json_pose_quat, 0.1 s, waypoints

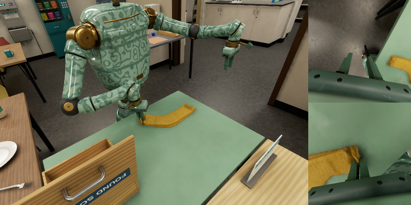R 269 -153 17, 5 12 -99, -90 -42 -10, 5. L 563 325 212, 0 1 -100, -15 -99 -1, 40. Base. Camera 803 -644 645, -53 61 -59, 79 61 -7
{"right": {"position": [0.269, -0.153, 0.017], "rotation": [0.065, -0.843, 0.533, 0.010], "gripper": 0.005}, "left": {"position": [0.563, 0.325, 0.212], "rotation": [0.004, -0.997, 0.075, 0.001], "gripper": 0.040}, "base": [0.000, 0.000, 0.000]}

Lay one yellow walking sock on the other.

{"right": {"position": [0.298, -0.143, 0.066], "rotation": [0.025, -0.868, 0.496, -0.009], "gripper": 0.004}, "left": {"position": [0.564, 0.325, 0.211], "rotation": [0.005, -0.997, 0.076, -0.002]}, "base": [0.000, 0.000, 0.001]}
